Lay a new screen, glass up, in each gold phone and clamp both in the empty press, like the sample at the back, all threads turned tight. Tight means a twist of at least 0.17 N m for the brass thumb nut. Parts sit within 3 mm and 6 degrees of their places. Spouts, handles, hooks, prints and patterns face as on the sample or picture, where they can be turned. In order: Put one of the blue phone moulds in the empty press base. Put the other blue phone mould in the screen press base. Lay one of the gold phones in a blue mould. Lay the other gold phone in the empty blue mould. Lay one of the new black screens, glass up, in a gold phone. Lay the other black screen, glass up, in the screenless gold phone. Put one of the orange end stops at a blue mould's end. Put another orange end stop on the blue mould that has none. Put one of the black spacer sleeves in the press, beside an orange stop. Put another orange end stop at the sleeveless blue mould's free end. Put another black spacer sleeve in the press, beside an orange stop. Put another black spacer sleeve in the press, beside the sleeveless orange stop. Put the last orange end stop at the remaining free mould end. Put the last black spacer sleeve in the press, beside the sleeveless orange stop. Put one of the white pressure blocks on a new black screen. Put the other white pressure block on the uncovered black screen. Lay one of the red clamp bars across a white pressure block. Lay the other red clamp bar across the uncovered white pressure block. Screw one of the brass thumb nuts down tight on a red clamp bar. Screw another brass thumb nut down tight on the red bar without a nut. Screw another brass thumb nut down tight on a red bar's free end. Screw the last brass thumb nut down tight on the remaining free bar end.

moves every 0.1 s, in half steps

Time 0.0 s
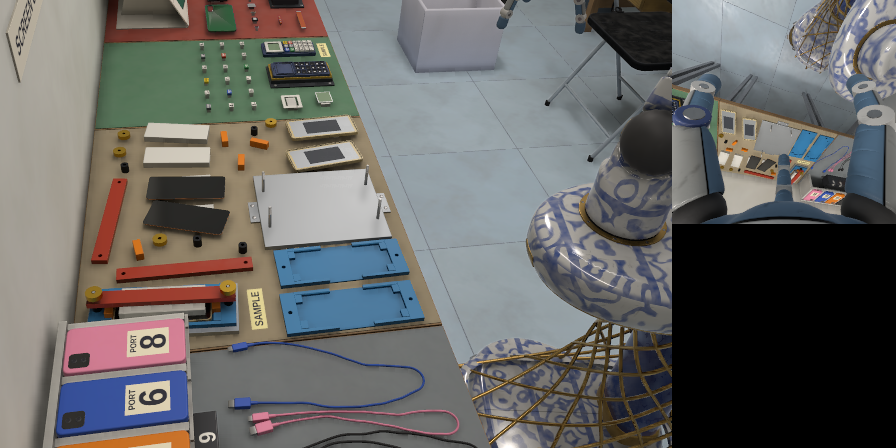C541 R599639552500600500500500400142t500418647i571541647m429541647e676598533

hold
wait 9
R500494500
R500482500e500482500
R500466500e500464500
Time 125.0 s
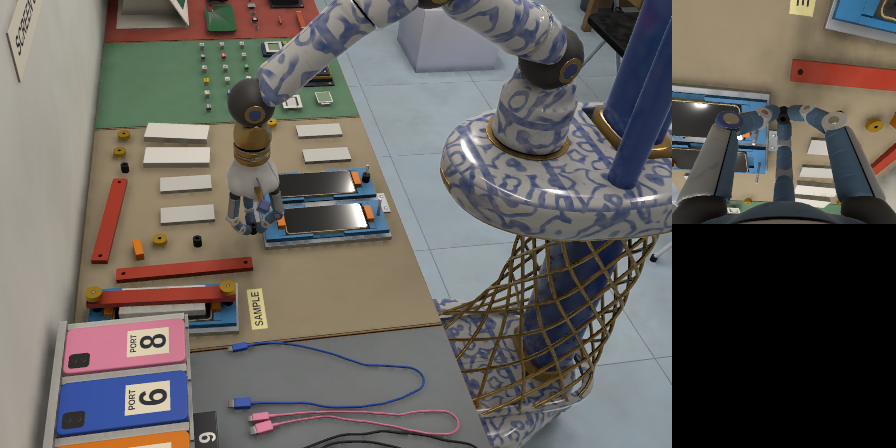C541 R478712480500600500402500521010t500486646i511507645m490506646e539602498

R585468533500482498500
R591480535500480498500i490493494m510492493
R593486538502480498500
R597488538502480498500
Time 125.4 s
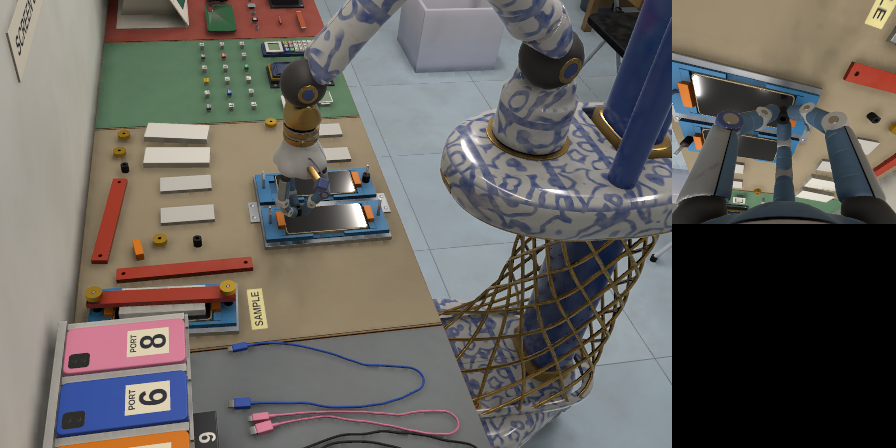C541 R498708489500600500400500507010t500486646i511506645m490506645e550587504

R595490536500480498500
R593490538500480498500
R593490538500480498500
R595490538500482498500
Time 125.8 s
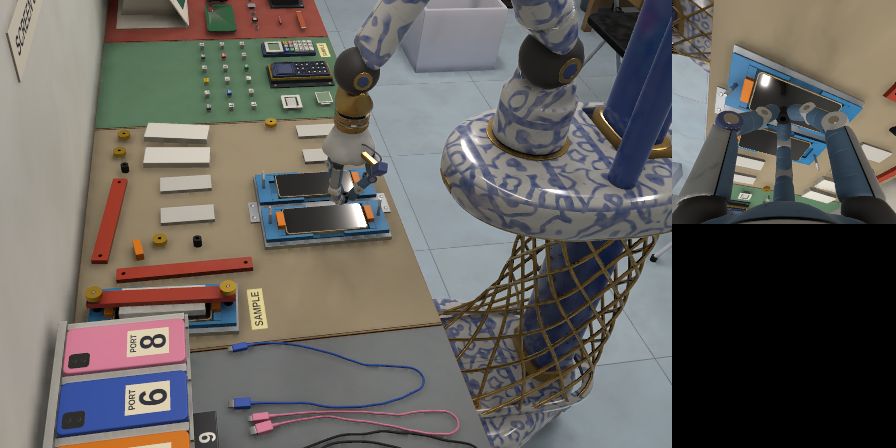C541 R516706496499600500400499494010t500486646i511506645m490506645e562577510

R589492535502482498500
R577498530502484498500t500510495m509492494
R552508519500490498500
R527514511500494498500
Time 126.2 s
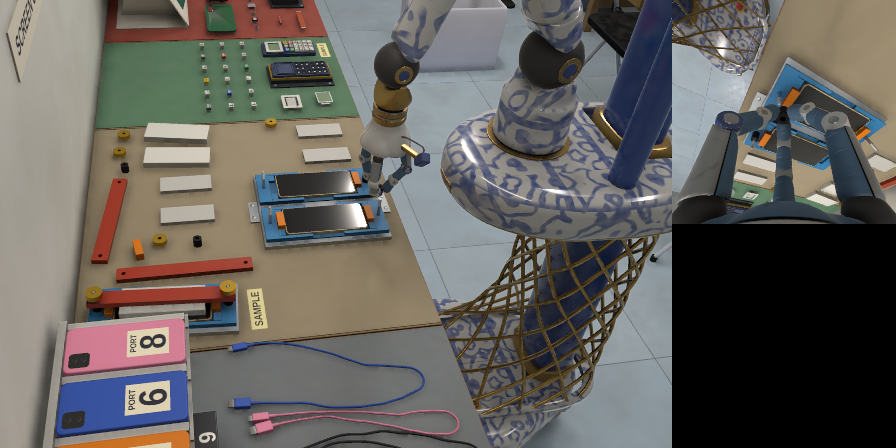C541 R533706503500600500402500482010t500486646i511506645m490506645e570572515

R510510505
R504504502
hold
hold
hold
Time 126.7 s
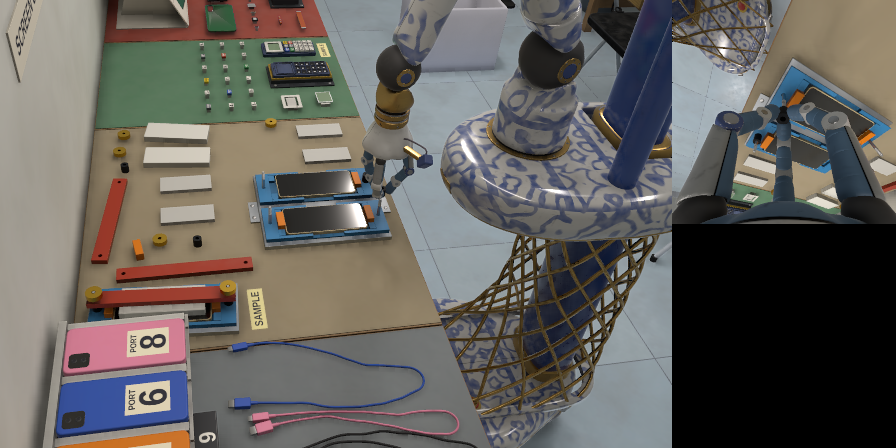C541 R534707503500600500402500481010t500486646i511506645m490506645e569572515

R500502500500500498500
R500506500500500496500
R498508500501500494500
R498508498501500492500
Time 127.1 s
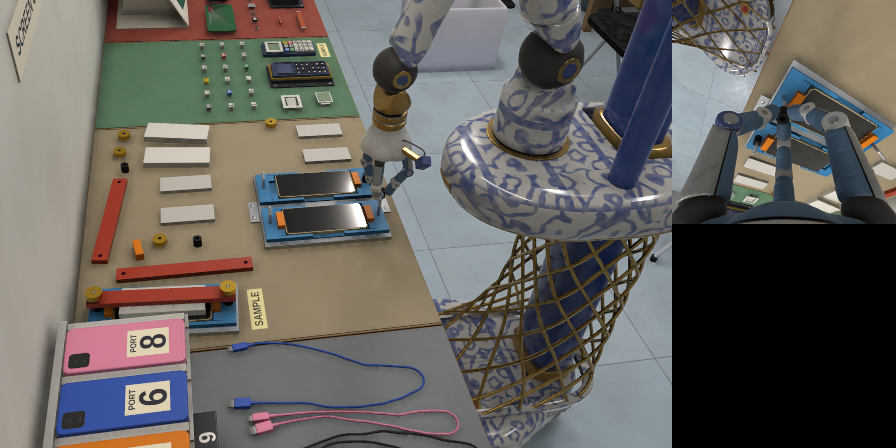C541 R534708503503600501402503481010t500486646i511506645m490506645e567573514

R498506498501500494500
R500506500
R500504502
R500504502
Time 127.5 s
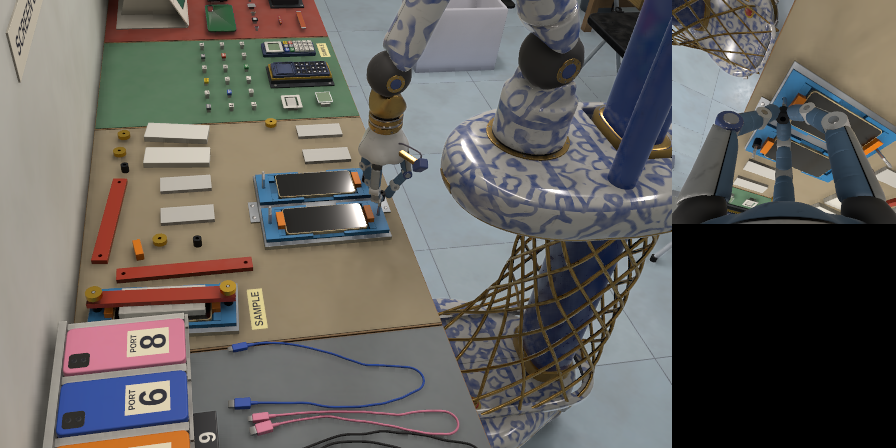C541 R534709503506600501402506481010t500486646i511506645m490506645e565574514

R500504500t500511494m508492494
R500504500
hold
hold
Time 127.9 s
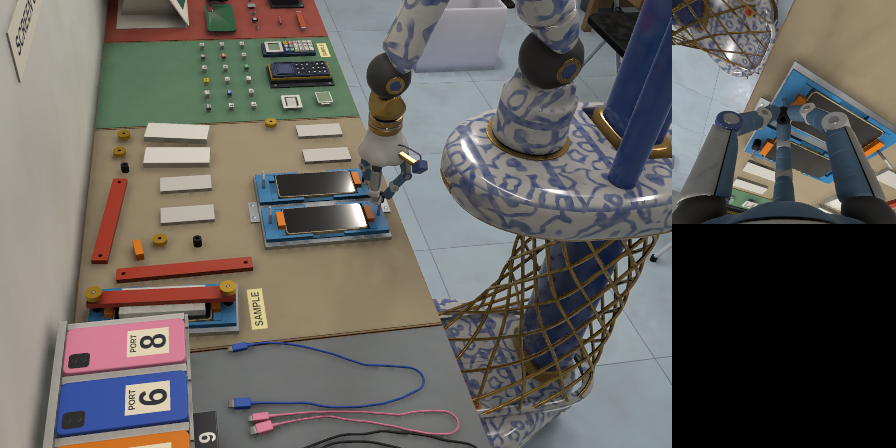C541 R534710503506600501402506481010t500486646i511507645m489506646e564575513

R500500500
hold
Ri491492495
R500502500
R500504500
R500508498
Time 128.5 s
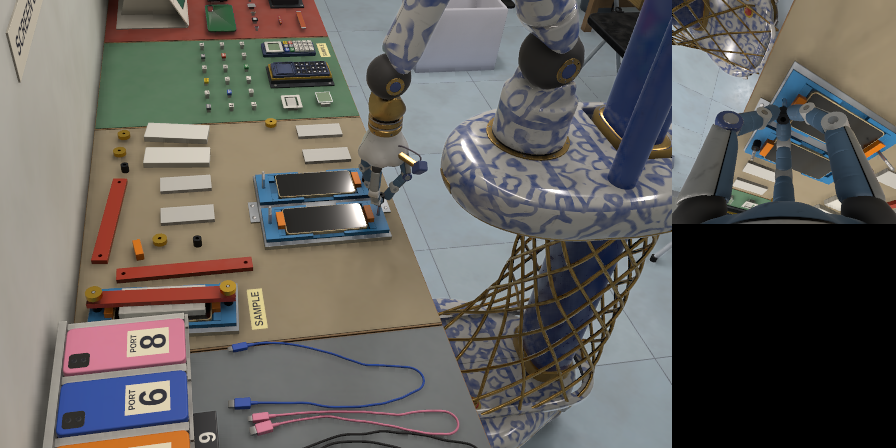C541 R534711503506600501402506481010t500486646i511506646m489506645e564575513

R500516498
R500520500
R500518502
R500516500
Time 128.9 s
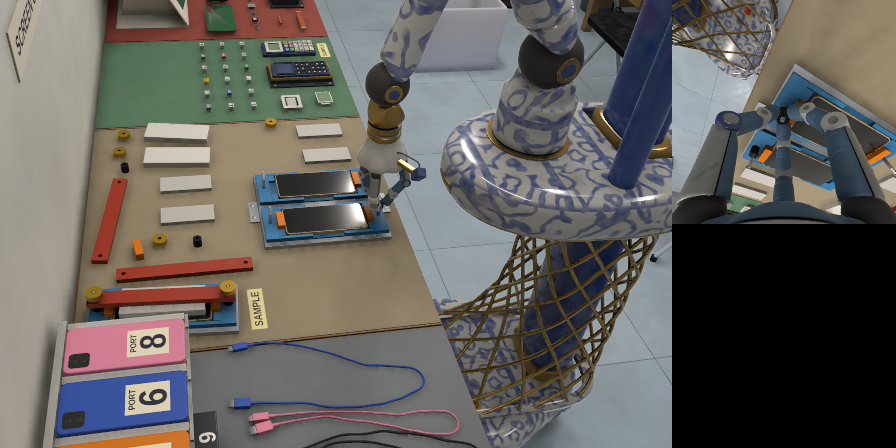C541 R534714503506600501402506481010t500486646i511506646m489506645e561577512

R500514500
R500512500
R500510500
R500506500t500505497i495496497m504496497
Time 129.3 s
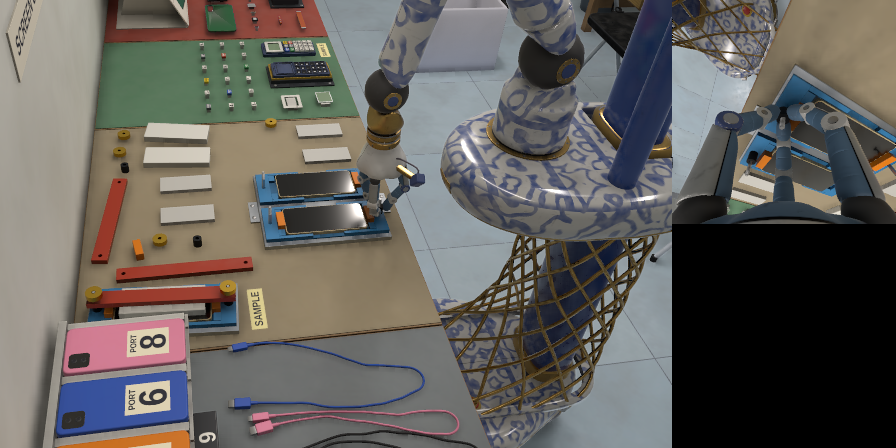C541 R534718503506600501402506481010t500486646i511506646m489506645e558579511

Rt500501500i499500500m501500500
Rt500499500i501501500m499500500
Rt500499500i502501500m499501500
Rt500498500i502501500m498501500
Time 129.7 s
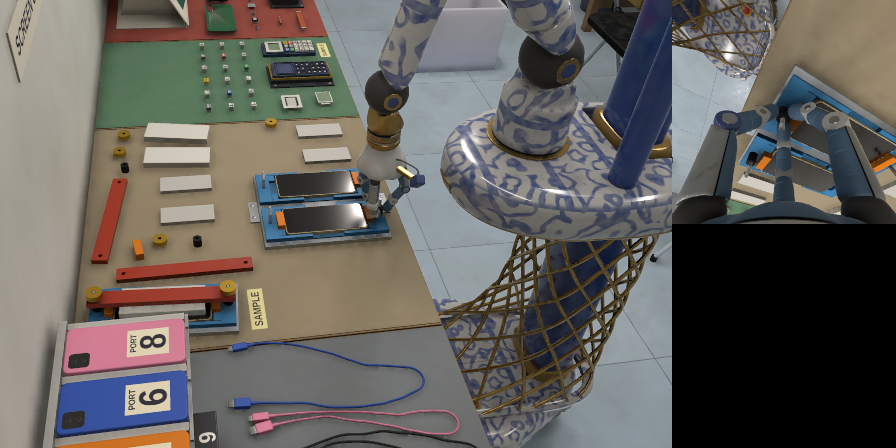C541 R534718503506600501402506481013t500484646i513507646m488507646e558579511

Ri502501500
Rt500498500m498501500
Rt500499500i502501500m498501500
Rm498501500
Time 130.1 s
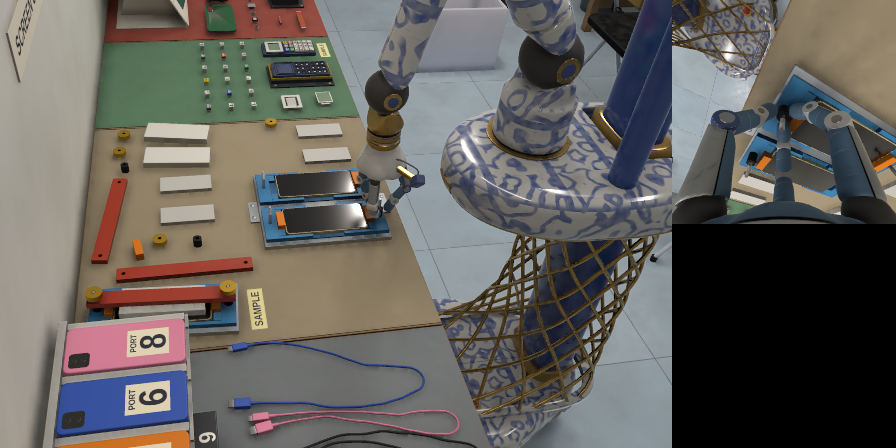C541 R534718503506600501402506481017t500482646i514508646m486508646e558579511

hold
hold
hold
R500488500
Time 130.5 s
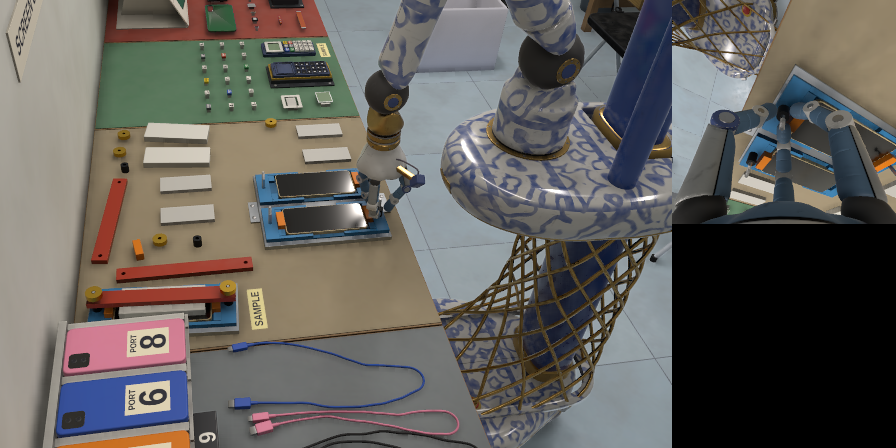C541 R534718503506600501402506481019t500482646i515508646m485508646e558579511

R500476500t500499500i502501500m499501500
R498460500m498501500
R490450497t500498500i502501500
R463450490502508500500
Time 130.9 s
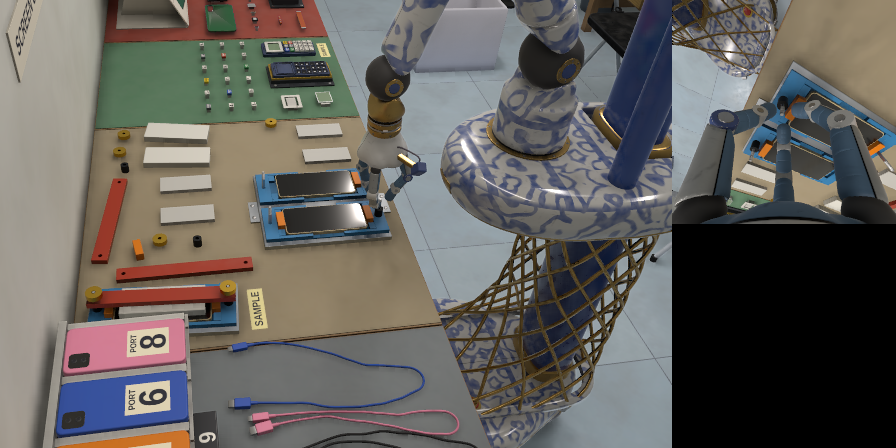C541 R533711503505600501402506481021t500481646i516509646m484509646e565574513

R433456483502518500500i501501501m499501501
R414476477500526500500
R404496476500532502500
R402506476502534502500
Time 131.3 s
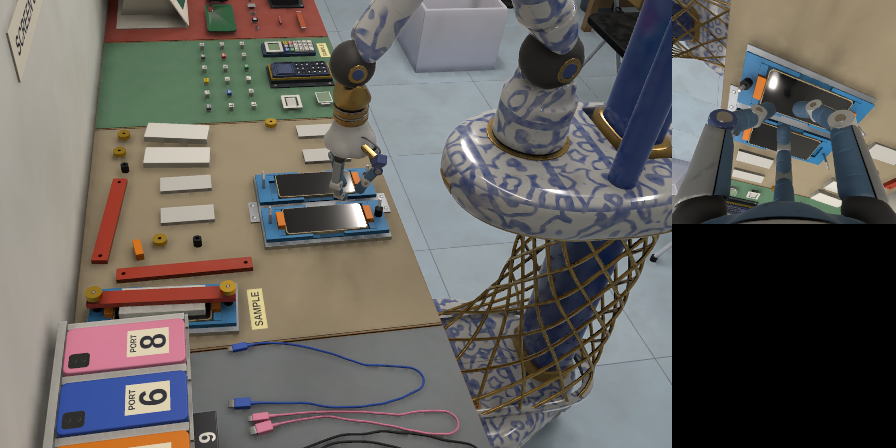C541 R516704498505600501400505500024t500480646i518510647m482510647e561577511

R402510474502534502500
R402512474502534504500
R402512476500532504500
R402512476500532504500
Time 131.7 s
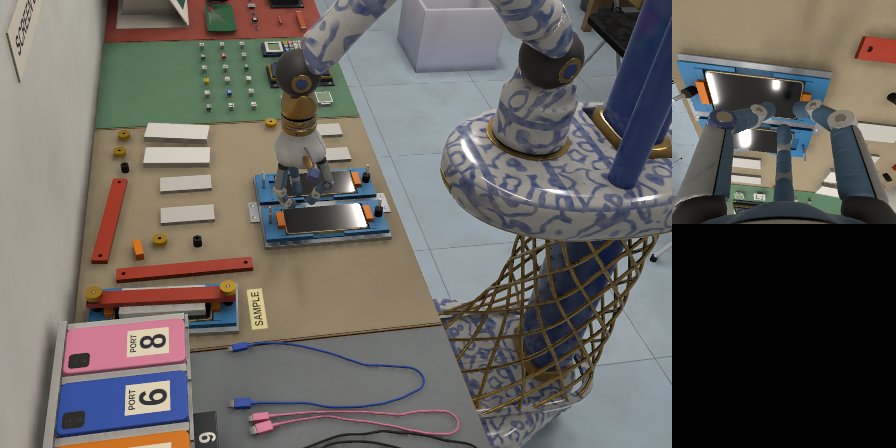C541 R496706493505600501403504523024t500480646i518510647m482510647e549588505

R402514476500534504500
R402514474500534504500
R402512474502534504500
R402514474502534504500
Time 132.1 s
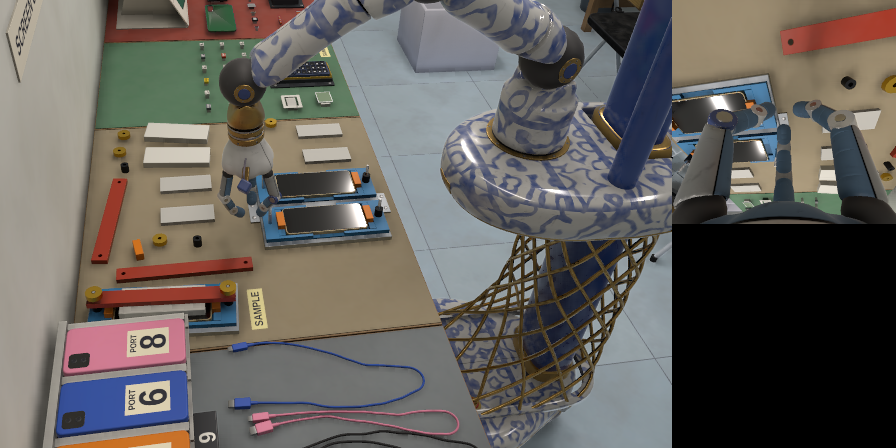C541 R472709486504600501413503550024t500480646i518510647m482510647e538604500

R404518476499532506500
R412526479499530506500
R426532480500528504500
R455536487500518504500
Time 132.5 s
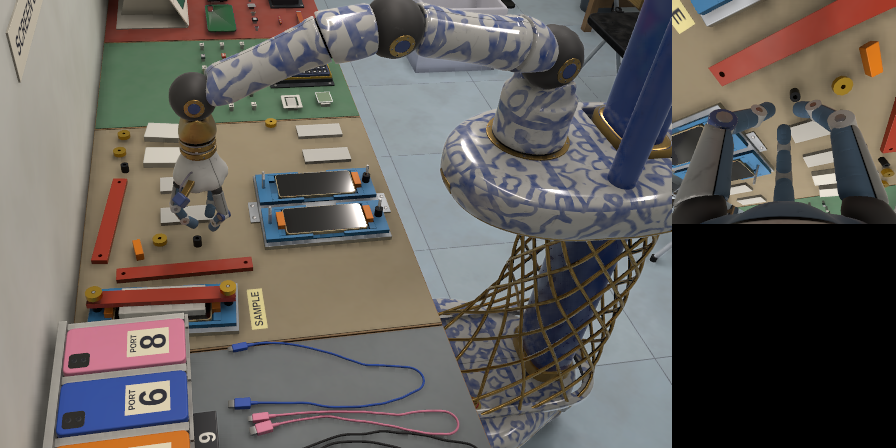C541 R453714481502600501427501568024t500480646i518510647m482510647e527627499

R484534496
R496518500
R498508500
hold
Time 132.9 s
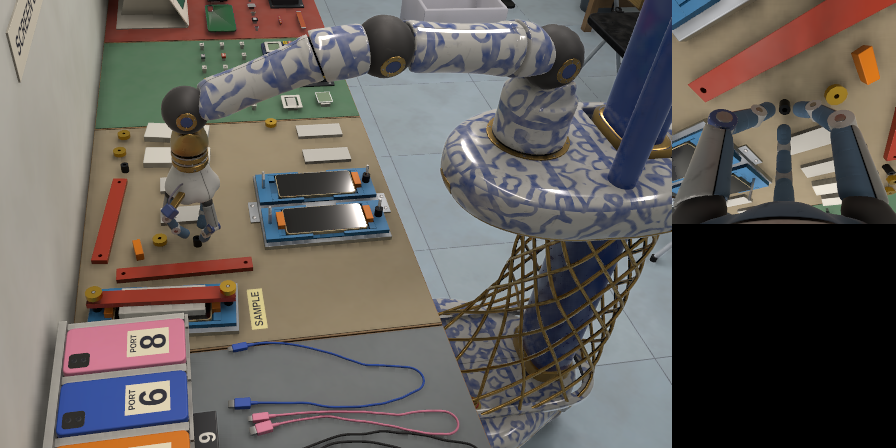C541 R451719480501600501429500570024t500480646i518510647m482510647e526633499

hold
hold
R500504502498500500500
R500510504
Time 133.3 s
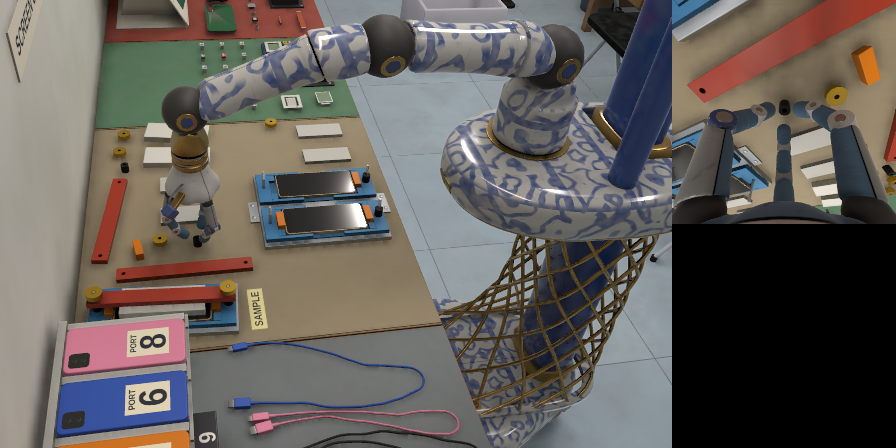C541 R451719480501600501429500570024t500480646i518510647m482510647e526633500

R500514502
R500518500
R502516500
R502514502
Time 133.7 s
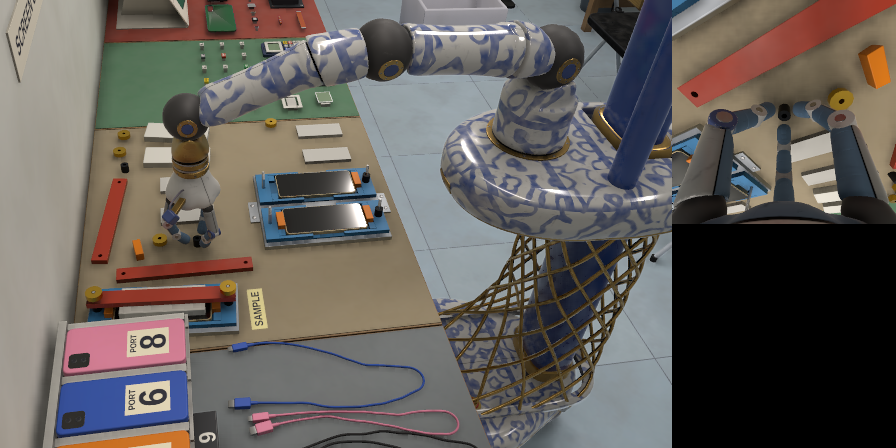C541 R451723480501600500429501570024t500480646i518510647m482510647e525635500

hold
hold
Rt500502501i497498500m503498500
Rt500504501i495497500m505497500
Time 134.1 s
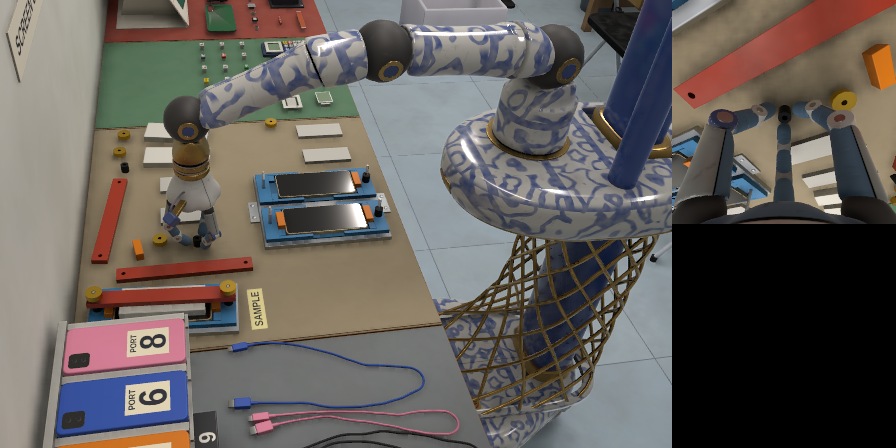C541 R451724480501600500429501570022t500481647i517510647m483509647e525635500

hold
Rt500506500i495497500m505497500
Rt500503499i497498499m503498499
Rt500507497i492495496m508496496
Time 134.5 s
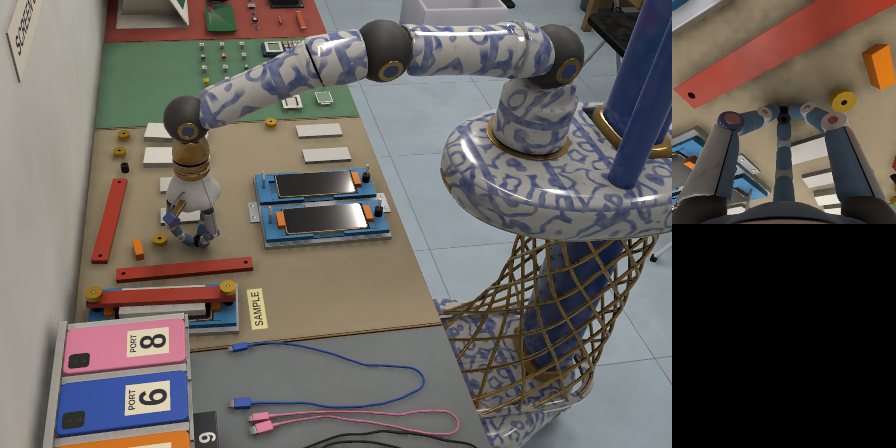C541 R451724480501600500429501570013t500485647i512507647m488507647e525635500

Rt500510495i487493493m512493493
Rt500511495i486492492m514492492
Rt500510495i487493492
hold
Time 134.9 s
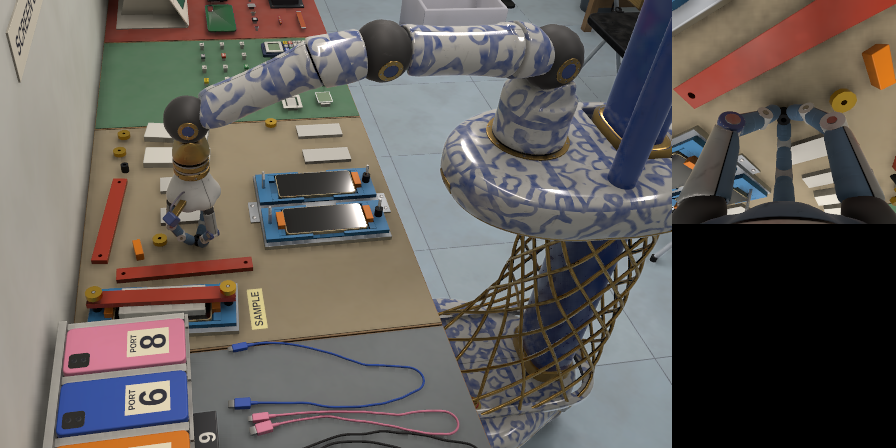C541 R451724480501600500429501570010t500487646i511506646m488507646e525635500

hold
R502490500i488494493
R504478500
R518472506500502500500
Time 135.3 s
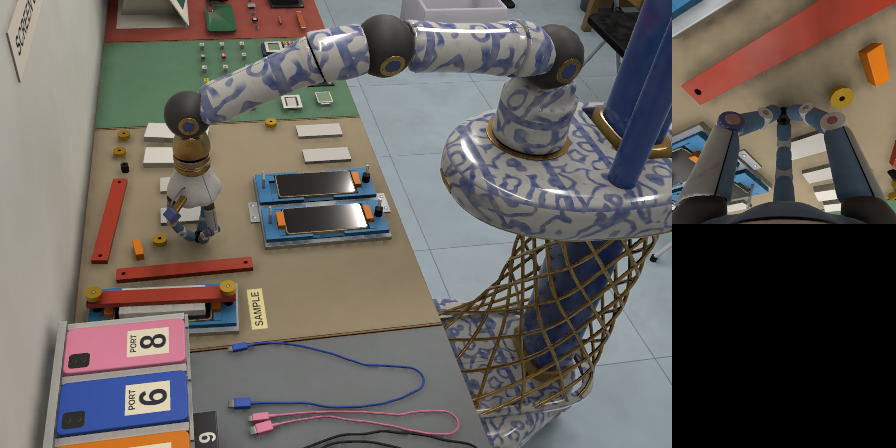C541 R452721481501600500429501570010t500487646i511506646m488507646e526633500

R533468513
R554462520500504500500
R572460525500506500500
R581458530500506498500e553400495
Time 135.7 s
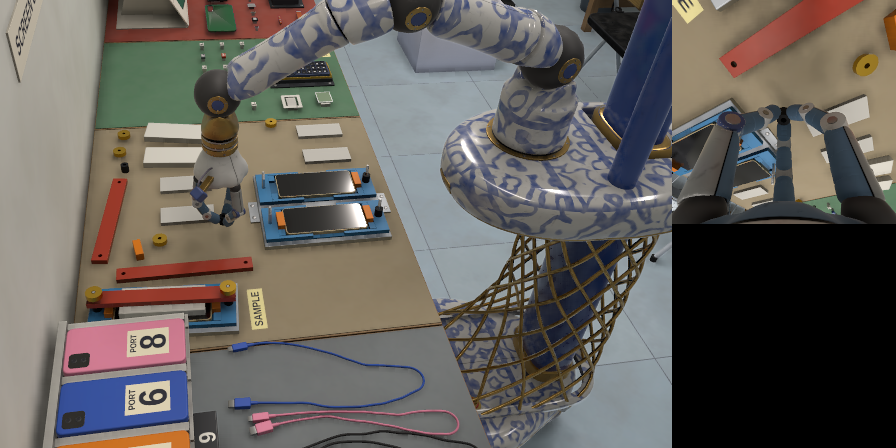C541 R465713486500600499431500573010t500487646i511506646m488507646e533613499

R581458530500506498500
R578464528500506498500
R570472527
R548490519502504498500i487495493
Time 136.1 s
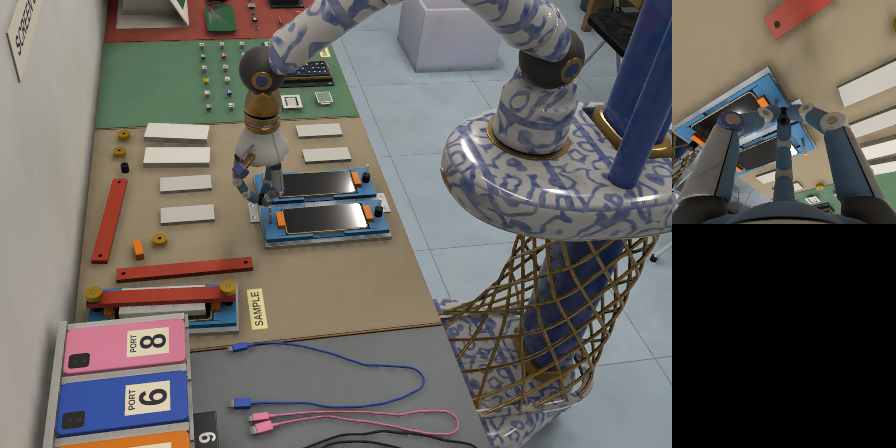C541 R479706491500600499434501575010t500487646i511506646m488507646e544595500

R525504509
R510506503
R502504502
hold
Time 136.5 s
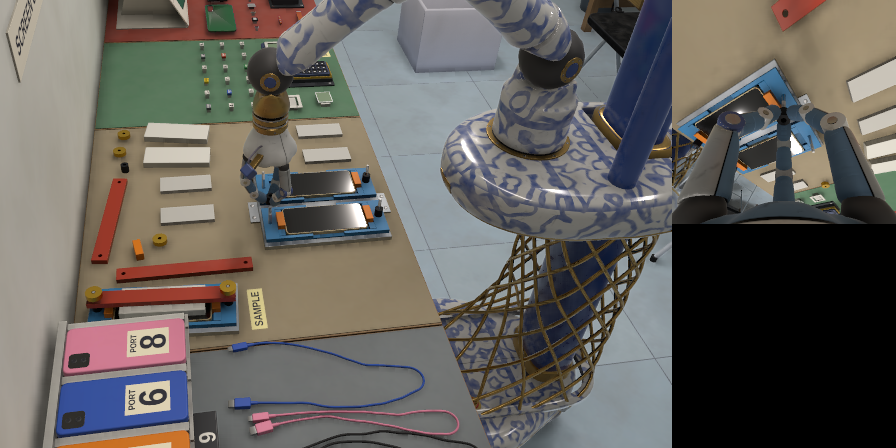C541 R483707493500600500435500576010t500487646i511506646m488507646e546593500

R500500500
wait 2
R500500500
R500504500
R500506500
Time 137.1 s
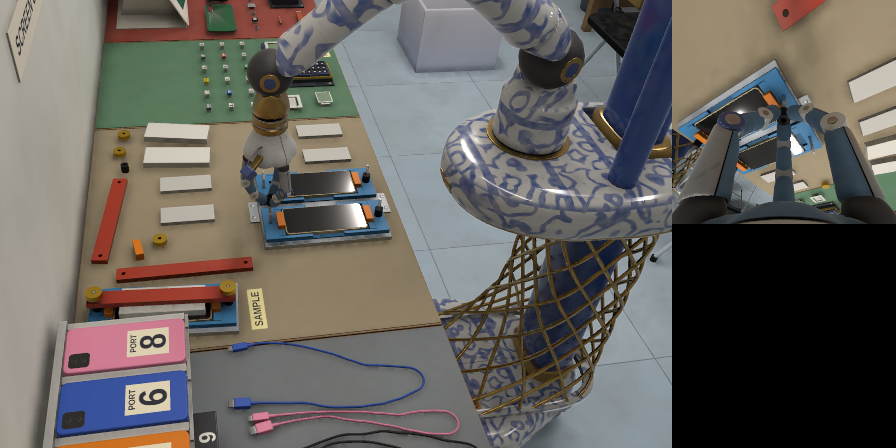C541 R483708493501600500435500576010t500487646i511506646m488507646e545594500

R500508500
R500508500
R500506500i488495493m514491491
R500504500
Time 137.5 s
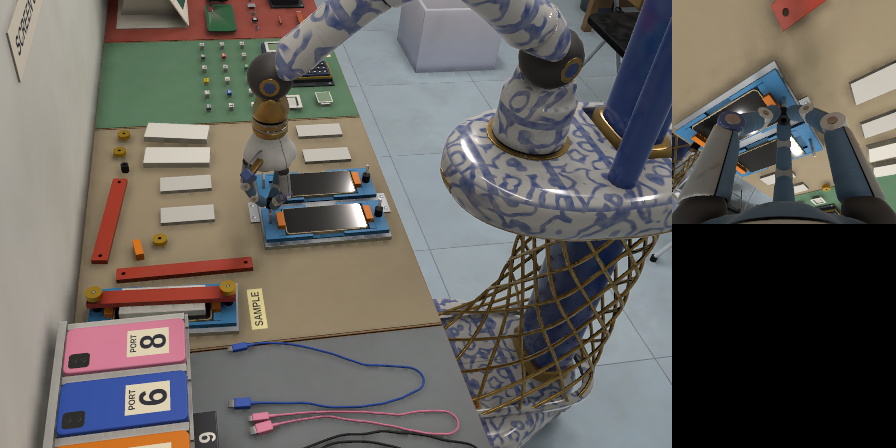C541 R483709493501600500435500576010t500487646i511506646m488507646e545595500

R500504500
R500504500
R500504500
hold
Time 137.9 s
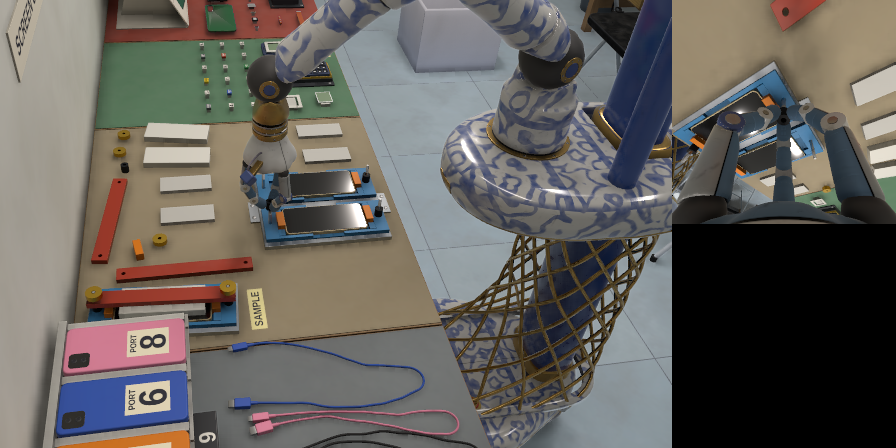C541 R483710492501600500435500576010t500487646i511506646m488506646e544595499

R500502500
hold
hold
hold
R500502500
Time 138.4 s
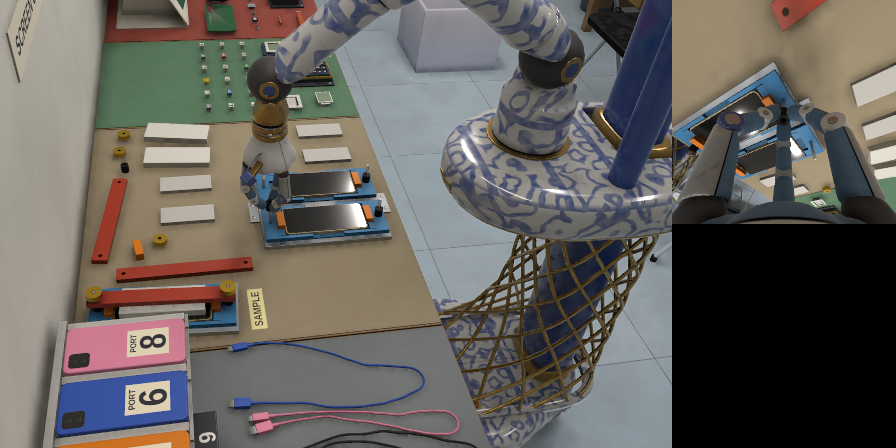C541 R483710492501600500435500576010t500487646i511506646m488506646e544595499

R500506500
R500512500
R500518500
R500520500
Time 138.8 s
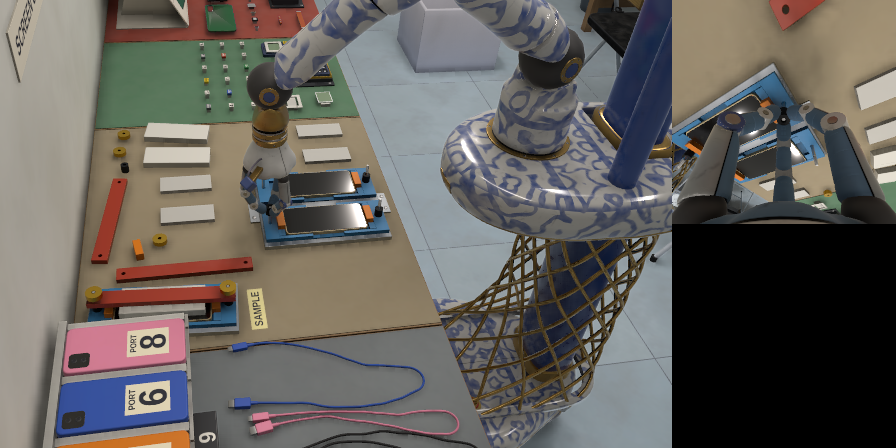C541 R483714492501600500435500576010t500487646i511506646m488506646e543597499

R500518500
R500516500
R500514500i488496494
R500510500
